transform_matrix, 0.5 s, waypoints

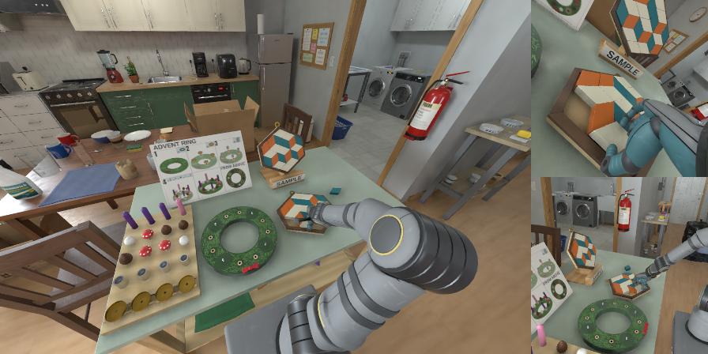R 378 -216 830, 2 3 -100, 85 -52 1, 21, tips 14 15 91, 14 61 92, 6 37 55. Base. Camera 18 126 1450, 72 -29 -63, -38 -93 0
matrix: 0.523 0.852 0.024 0.378 0.852 -0.524 0.029 -0.216 0.037 0.005 -0.999 0.830; gripper: 0.021; thumb: 0.014 0.015 0.091; index: 0.014 0.061 0.092; middle: 0.006 0.037 0.055
base: 0.000 0.000 0.000

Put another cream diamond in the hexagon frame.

matrix: 0.522 0.852 0.024 0.378 0.852 -0.523 0.029 -0.216 0.037 0.006 -0.999 0.826; gripper: 0.006; thumb: 0.013 0.017 0.090; index: 0.014 0.056 0.090
